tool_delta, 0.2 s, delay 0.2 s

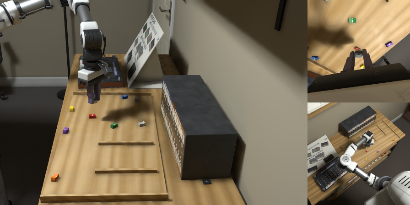R -192 562 1138, 0 100 0, -51 0 -86, 24. Base. Camera 1462, 2 45 89, 100 -5 0

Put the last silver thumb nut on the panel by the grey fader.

R475431496500499430476 B500500500
